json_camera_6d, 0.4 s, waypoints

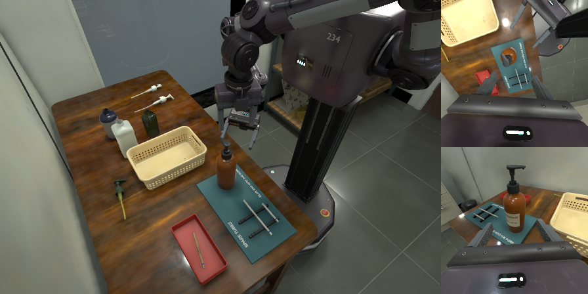R 57 -17 910, -33 87 -38, -94 -26 23, 96. L 45 -67 716, 1 69 73, 98 -15 13, 76. Base. Camera 774, -1 -69 -73
{"right": {"position": [0.057, -0.017, 0.910], "rotation": [-0.099, -0.430, -0.898, -0.940, -0.257, 0.226], "gripper": 0.096}, "left": {"position": [0.045, -0.067, 0.716], "rotation": [-0.201, -0.712, 0.673, 0.980, -0.152, 0.132], "gripper": 0.076}, "base": [0.000, 0.000, 0.000]}

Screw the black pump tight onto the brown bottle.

{"done": true}
